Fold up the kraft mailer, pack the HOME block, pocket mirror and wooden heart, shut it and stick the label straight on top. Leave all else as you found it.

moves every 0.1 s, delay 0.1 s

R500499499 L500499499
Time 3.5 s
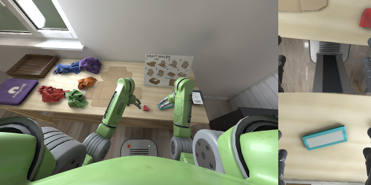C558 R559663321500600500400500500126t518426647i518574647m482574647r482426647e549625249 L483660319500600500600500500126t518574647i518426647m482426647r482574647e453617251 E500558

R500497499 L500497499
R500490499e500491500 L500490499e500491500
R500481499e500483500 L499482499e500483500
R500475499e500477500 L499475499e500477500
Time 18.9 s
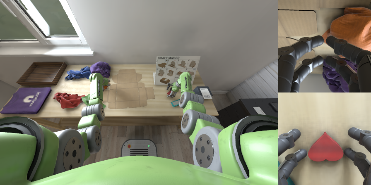C558 R578704373475597503511500599072t518456647i518544647m482543647r482459647e570616303 L416692395497588548400500493003t518509647i518491647m482491646r482509646e437624291 E500558

R499486498m500500499
Rm500499499r500501499
hold
Rm500499500
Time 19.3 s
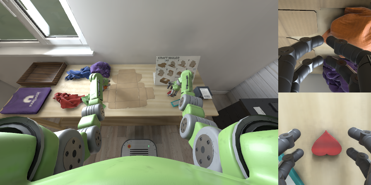C558 R578698373474597503511500599072t518456647i518544647m482545647r482456647e569617301 L416692395497588548400500493003t518509647i518491647m482491646r482509646e437624291 E500558

hold
R498497499t500502500i500498500m500497500r500503500
R488489505502494498500t500505500i500495500m500495500r500505500e493501502
R477480511503488496500m500495500r500505500e486501503
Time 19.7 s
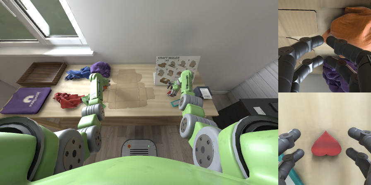C558 R577698373474597503511500599071t518456647i518544647m482544647r482457646e569617301 L416692395497588547400500493003t518509647i518491647m482491646r482509646e437624290 E500558

R470475511504485494500t500505500i500495500m500495500r500505500
R468476508505484493500t500505500i500495500m500495500r500505500
R468480504505483493500t500505500i500495500m500495500r500505500
R469483502505482492500t500505500i500495500m500495500r500505500
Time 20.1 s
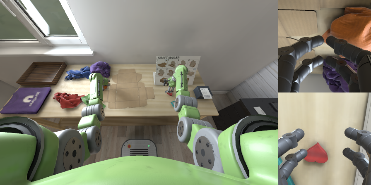C558 R566689378482598504491494599059t518463647i518538647m482538647r482463646e561618300 L416691395497588548400500493003t518509647i518491647m482491646r482509646e437624290 E500558

R471487500505482491500t500505500i500495500m500495500r500505500
R472489499505482491500t500506500i500495500m500495500r500505500
R473492499505483492500t500506500i500494500m500495500r500505500
R474493499505483492500t500506500i500494500m500495500r500505500
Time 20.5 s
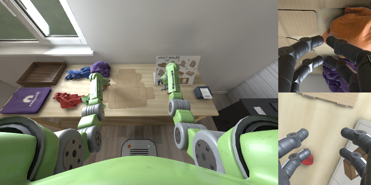C558 R554683379493599508464490593047t518469647i518532647m482532647r482468647e553621296 L416691395497588548400500493003t518509647i518491647m482491646r482509646e437624291 E500558

R475496499505483491500t500506500i500494500m500495500r500505500
R476497500506483491500t500506500i500494500m500495500r500505500
R478499502506483492500t500506500i500494500m500495500r500505500
R479501503506483492500t500506500i500494500m500495500r500505500
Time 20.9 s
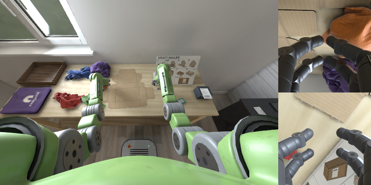C558 R544681380503599516440489580033t518477647i518525647m482526647r482474646e546624292 L416691395497588547400500493003t518509647i518491647m482491646r482509646e437624291 E500558

R480502504506482492500t500506500i500494500m500495500r500505500
R481504504507482493500t500506500i500494500m500495500r500505500
R482505506507482493500t500506500i500494500m500495500r500505500
R483506509507482493500t500506500i500494500m500495500r500505500
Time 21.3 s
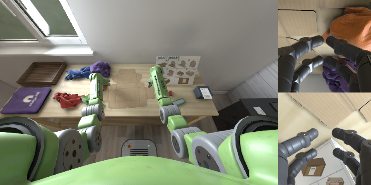C558 R535682382509596526421491560018t518484647i518518647m482521647r482480646e542626289 L416691395497588547400500493003t518509647i518491647m482491646r482509646e438624291 E500558

R485506512507482494500i500494500m500495500r500505500
R486508513507482495500i500495500m500495500r500505500
R487509515507482495500m500495500r500505500
R487510517507482496500m500495500r500505500
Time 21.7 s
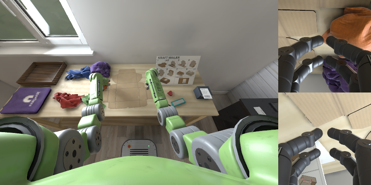C558 R528685388509592537407495536006t518490647i518512647m482515647r482486647e539628288 L416691395497588548400500493003t518509647i518491647m482491646r482509646e438624291 E500558

R488510520507481497500t500504498i500494497m500495498r500504498
R490511522507481497500t500500499i500499500m500498500r500502500
R492512524507481498500t500499500m500499500
R493512524507482499500t500498501i500502501
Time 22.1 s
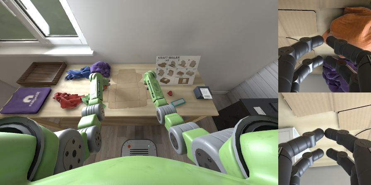C558 R523690397503588547400499509000t518492646i518507646m482510646r482491646e538628292 L416691395497588548400500493003t518509647i518491647m482491646r482509646e438624291 E500558

R496507515504489500500
hold
R501499499501500500500
hold
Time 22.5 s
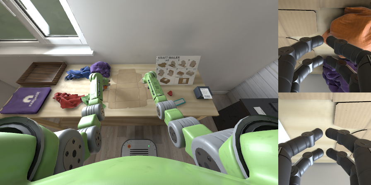C558 R520693404496585552400500492003t518490647i518509647m482510646r482490647e538625296 L416691395497588547400500493003t518509647i518491647m482491646r482509646e438624290 E500558

hold
R501507498500500501500e500490506 L500505499e499492506
R502515498 L499512499499500500500
R502518498500499500500 L498515499499499500500
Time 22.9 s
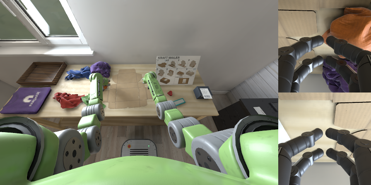C558 R520695404496585553400500492003t518490647i518509647m482510646r482490647e538625297 L416693395497588547400500493003t518509647i518491647m482491646r482509646e437624291 E500558

R502519497499499500500 L498516498499499500500
R501515497 L498514498499499500500
R501512495499500500500 L499513498
R500506492498500500500 L500513497499500500500
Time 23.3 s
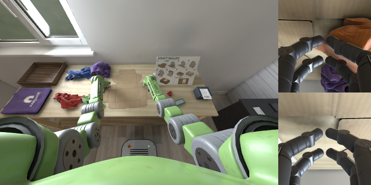C558 R521704403495586552400500491003t518490647i518509647m482510646r482490647e538624299 L415701394496589546400500492003t518509647i518491647m482491646r482509646e436624293 E500558

R502505487497500500500 L501512495
R512505482494501500500 L502507493498500500500
R523505479492503500500 L505505489496500500500
R531505479492503499500 L514505488495501500500i500499500
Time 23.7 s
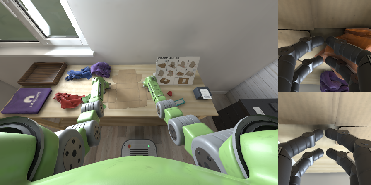C558 R522705400495587548400499492002t518491646i518509646m482510646r482490647e539625298 L415705394497589545400500491002t518509647i518491647m482491646r482509646e436623295 E500558

R536506479492503499500i500501500 L524505489495503500500t501501500
R537506478492503499500 L532505490495503500500
R536506478492502499500i500500501 L537505490495503499500i500498501
R533506479492501499500t501498501i500500501 L538505488495503499500
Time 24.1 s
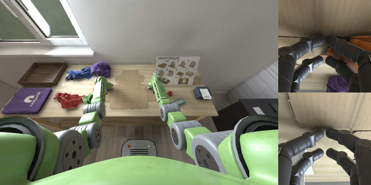C558 R535705392498592539400499497002t518492646i518510646m482510646r482490647e544628293 L423705391497592539400499494002t518510647i518492646m482491646r482509646e440624294 E500558

R529506479492500500500t501497501 L536505486495502499500i500494502
R522506477492498499500 L533505481493501499500i500492503
R515506476493496499500 L529505476492500499500t501498500i500491504
R508506476493496499500t500497501 L522506471491498499500i500491504
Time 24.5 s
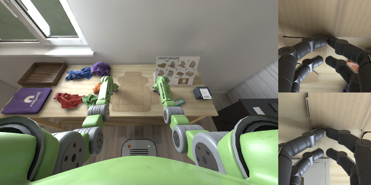C558 R546705384498595530400499497002t519492646i518509646m482510646r482490647e548630290 L437705386499595532400499497000t518511647i518495644m482491646r482509646e445625291 E500558

R502506477493496499500t500497502 L515506467490497499500i500491504
R499506476493496499500t500497502 L508507464491496499500i500491504
R498506475493495499500t501497502i500502502 L503506462493496499500
R498505474495495500500t501496502 L501506459496496499500t500499499i500491504
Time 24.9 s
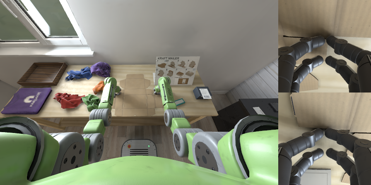C558 R548706376498598521400499491001t518491646i518508646m482510646r482490647e549631286 L443705374498598521400500494001t519510647i518492645m482491646r482509646e448627285 E500558

R498505473498495500500i500503501 L500506457498495500500i500491504
R498505472499495500500i500503501 L500506456499495500500
R498506474499495500500i500503501 L501506455499495500500i500492504
R498506478499496500500 L501506456499495500500i500492504
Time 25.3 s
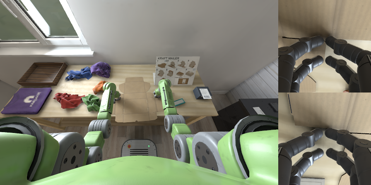C558 R547706366497598518401500484003t518490647i518509647m482510646r482490647e549635278 L443705358498598518401500487002t518508646i518490646m482491646r482509646e448631270 E500558

R498503482499497500500 L501507459499496500500
R497492492t501498501i500503501 L500507464498497501500t500501501i500493504
R497479502 L500505470498497501500
R498470506t500501499i500500499 L499494484
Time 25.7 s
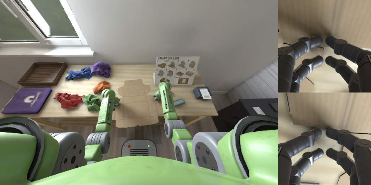C558 R546705360496599517402500480006t519488648i518510647m482510646r482490647e548636273 L443705343497598518402500481003t519509646i518489647m482491646r482509646e449633255 E500558

R500471501t499502499i500499499e500498502 L498482497i500495503
R500482499i500498499 L498471504i500499500
L500471501i500505497
R500498499 L501481499i500506497
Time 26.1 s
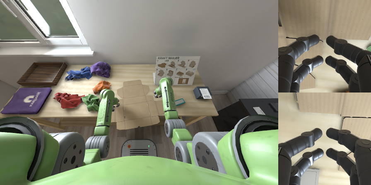C558 R546694361496598517402500479005t518490647i518510647m482510646r482490647e549635273 L443698340496598517402500479009t519509647i518484650m482491646r482509646e449631252 E500558

hold
hold
hold
R500500499
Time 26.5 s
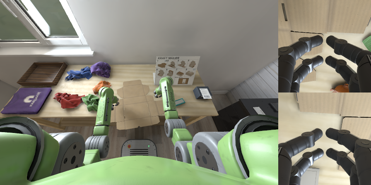C558 R546693362496598517402500479004t518490647i518510647m482510646r482490647e548635274 L443693340496598517402500479004t519509647i518489647m482491646r482509646e449630252 E500558

hold
L500500499
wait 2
L500500500
hold
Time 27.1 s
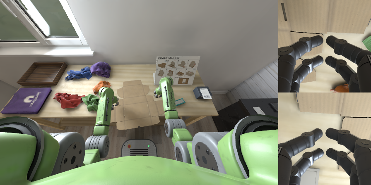C558 R546694361496598517402500479004t518490647i518510647m482510646r482490647e548635274 L443693340496598517402500479004t519509647i518490647m482491646r482509646e449630252 E500558

B499500500
B490501500
B477502500
B467502500
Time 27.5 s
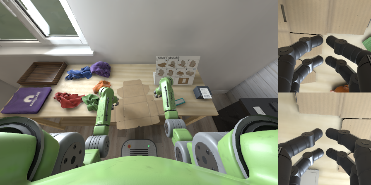C558 R546694360496599516402500479004t518490647i518510647m482510646r482490647e548634272 L443694339496599516402499479004t519509647i518490647m482491646r482509646e449630251 E500558

B468502500
B479501499
hold
L500504508
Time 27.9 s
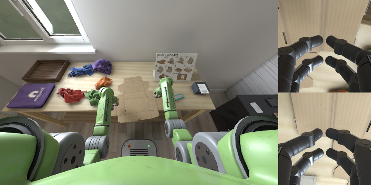C557 R546692364496598518402500479004t518490647i518510647m482510646r482490647e549635278 L443693342496598518402500479004t519509647i518490647m482491646r482509646e450630257 E500558

hold
hold
hold
hold
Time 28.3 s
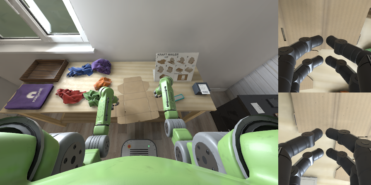C558 R546694360496599516402500479004t518490647i518510647m482510646r482490647e548634271 L443694339496599516402499479004t519509647i518490647m482491646r482509646e449630249 E500558

hold
hold
hold
hold
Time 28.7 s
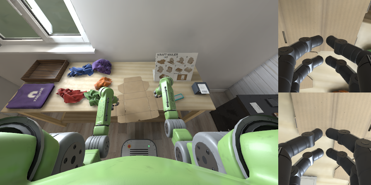C558 R546693362496598517402500479004t518490647i518510647m482510646r482490647e548635275 L443693340496598517402500479004t519509647i518490647m482491646r482509646e449630253 E500558

R497493479498513500500t500497499i500503500m500503500r500497500 L511486509495489496500t500503499i500498499m500497500r500503500
R493484456496525501500t500492499i500508500m500508500r500492500 L523472514490477491500t500509499i500492499m500491500r500509500
R488485445497530503500t500493500i500508500m500508500r500492500 L528472516488472490500t500514500i500487500m500486500r500514500
R484491445499531505500 L529483514488472491500t500517500i500483500m500483500r500517500
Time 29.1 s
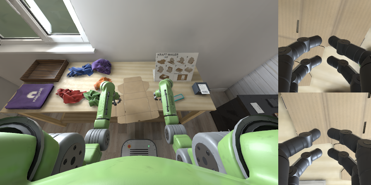C558 R544690350499599515400498503013t518485646i518514646m482514646r482486647e548635266 L449687343501600507409504459013t519515646i518486646m482486646r482514646e449627258 E500558

R480498448501531507500 L529493514488472492500i500487500m500486500r500514500
R476503451504530509500 L527499513488472492500
R474508453506529511500 L525503511489472491500i500496500
R473510455507529513500 L524506509490471490500m500499500
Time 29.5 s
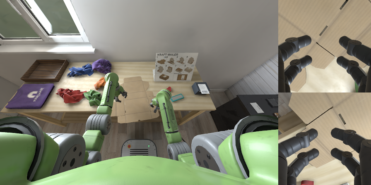C558 R535689329496598520412487545019t518482647i518518647m482518646r482482647e548636244 L461685349513599492434503425042t519529646i518471646m482471647r482529646e451619276 E500558

R474512458509528514500 L522509506492470490500
R476514461510527514500 L520511504494470490500
R479514466511525515500 L518514503496471490500
R481514470511525516500 L517516502498470489500
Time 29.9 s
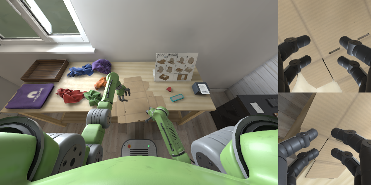C558 R524695313489593536441465573020t518482647i518518647m482518646r482482647e556634221 L471689352531595490472499404043t519530646i518470646m482470647r482530646e451616282 E500558

R484514476511523515500 L515519500500470489500
R488512482510520514500 L513518499502472490500
R493507489506512509500 L507511499502482494500
hold
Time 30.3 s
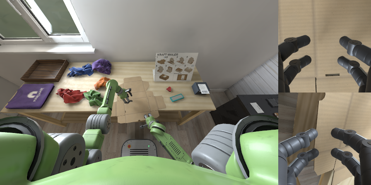C558 R518700305485584553474445580020t518482647i518518647m482518646r482482647e571630212 L478696353545589505512499401043t519530646i518470646m482470647r482530646e449620277 E500558

R499500499 L499500499501499499500
hold
L500500499
R500500499
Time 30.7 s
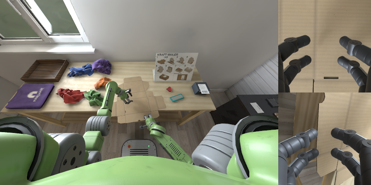C558 R517700305485583554476444580020t518482647i518518647m482518646r482482647e574630212 L478697353546588507515500401043t519530646i518470646m482470647r482530646e449621274 E500558

hold
hold
R500500498 L500499498
hold
hold
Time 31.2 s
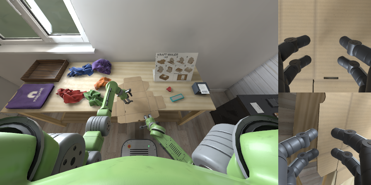C558 R517700304485583554476444580020t518482647i518518647m482518646r482482647e574630212 L478697353546589507515500401043t519530646i518470646m482470647r482530646e449621274 E500558

hold
R500510499507502502500 L500506500
R500520499513504504500 L499513499
R500524498516504504500 L499516499
R499521499516503504500 L499515499
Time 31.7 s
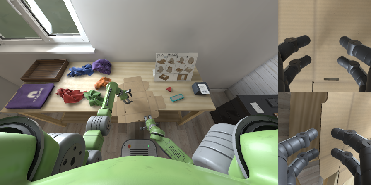C558 R518704305485577561480437575020t518482647i518518647m482518646r482482647e577630214 L478699353546588506515500401043t519530646i518470646m482470647r482530646e450622275 E500558

R497512505510501503500 L499515499501499500500
R496504512504500502500 L499514499
R497499517 L499513497r500498501
R497497517t500503500i500497500m500498500r500503500 Lm500497501
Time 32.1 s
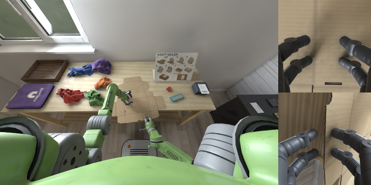C558 R516710308483567572485426565020t518482647i518518647m482518646r482482647e579633218 L477704354546588508515501401043t519530646i518470646m482472646r482532645e449624277 E500558

R498494511498500500500t500505500i500495500m500495500r500505500 Lr500497502
R500490504495500500500t500505500r500505500 Lm500497501r500497502
R500487502492499501500t500501500i500495500m500495500r500505500 Lm500496502
R499486505489498501500t500505498i500495498m500496498r500505498 Lr500496503
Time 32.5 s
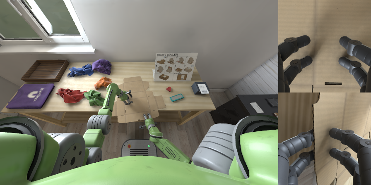C558 R516707312483569571485427567013t518485647i518514647m482514646r482486647e574633217 L477704355546588508515501401043t519530646i518470646m482472645r482532645e449624278 E500558

R498486508487498501500t500517492i500479489m500479490r500522489 Lr500495503
R497486510486498501500t500529483i500465477m500465477r500537476 Lm500495502
R496486512485498501500t500530480i500464473m500464473r500540470 Lm500495502
R497488512484499500500t500528482m500466475 Lr500496502
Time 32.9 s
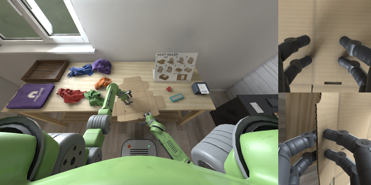C558 R516702314480579558484440578000t518491645i518505643m482506643r482491645e566633215 L477703355546589508516500401043t519530646i518470646m482471646r482531646e449624278 E500558

R496491513483500499500t500526483r500538472
R496493514482500499500r500537473
R496493516482501499500 Lm500495501r500496502
R496494517482501498500 Lm500495501r500496502
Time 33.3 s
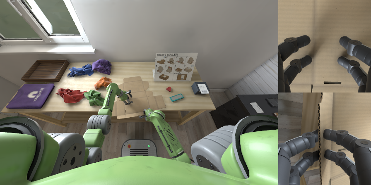C558 R515698318481590538483458589000t518492644i518505643m482505642r482492644e557634224 L477703355546589508516500401043t519530646i518470646m482471647r482530647e449624278 E500558

R496496518482502498500 Lm500495501
R496498519482502498500
R496499518483502498500i500467475r500536475
R496501519483502498500
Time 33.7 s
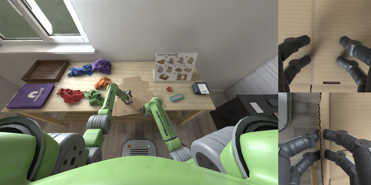C558 R515696323484597516484482597000t518492644i518504642m482505642r482493643e549635242 L477703355546589508516500401043t519530646i518470646m482469647r482529647e449624278 E500558

R496503519483502497500 L500514498r500499501
R496506518483502497500
R496508517484502497500 Lm500497501
R496509517484502497500t500525485i500466474m500466475r500534477 Lm500497501r500500501
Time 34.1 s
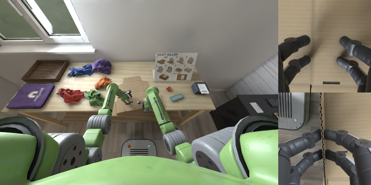C558 R514695329487599493486506599000t518492644i518504643m482505642r482493643e543632261 L477704355546589508516501401043t519530646i518470646m482469647r482529646e449624278 E500558

R497511515484502496500 Lm500497501r500500502
R497513514484502496500i500465473m500466474e488490546 Le500503498
R497514512484502496500
R498514510485502496500t500524486i500464471m500465473r500534478
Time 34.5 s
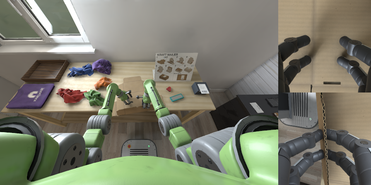C558 R513697335491595470488528595000t518493643i518505643m482506643r482493642e538626281 L477703355546589508516501401043t519530646i518470646m482470646r482530646e449623278 E500558

R498511505491502497500
R499508501 Lr500500502
R500507499500501500500 Lm500496502
R500506497502501500500t500523486i500464470m500464471
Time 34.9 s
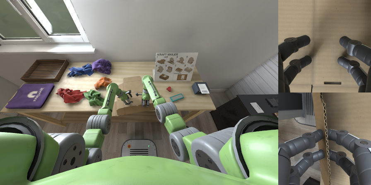C558 R513698337494590457491543590000t518493643i518505644m482506643r482493643e535620293 L477703355546589508516500401043t519530646i518470646m482471646r482530646e449623278 E500558

R501503492510500501500
R501500486518499503500i500463469r500533479
R502498481522499504500t500525484i500465473m500466474r500536475
R503499479523499504500 Lr500498502
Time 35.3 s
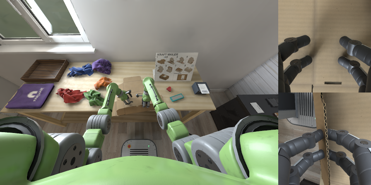C558 R513697335492595469489530595000t518493643i518505644m482506643r482493643e538625281 L477703355546589508516500401043t519530646i518470646m482471646r482531646e449623278 E500558

R503502479523499504500 Lm500494501
R502504479522499504500
R502506478522498504500
R502506479521498503500
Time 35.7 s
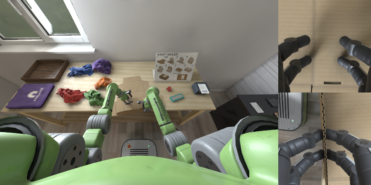C558 R514694328486599502486496599000t518493643i518505643m482506643r482494642e545632254 L477703355546589508516500401043t519530646i518470646m482470647r482530646e449623278 E500558

R501505487513499502500
Lm500495502
R499502501i500467475m500467476r500536474
hold
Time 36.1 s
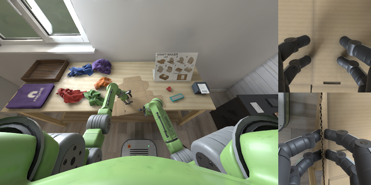C558 R515695323482596522485475596000t518493644i518505643m482506643r482493643e551634237 L477703355546589508516500401043t519530646i518470646m482470646r482529646e449623278 E500558

hold
Re500505499 L500513496e500510496
R499501501e500509499 Le499514496
Re500512500 L500513497e500515495
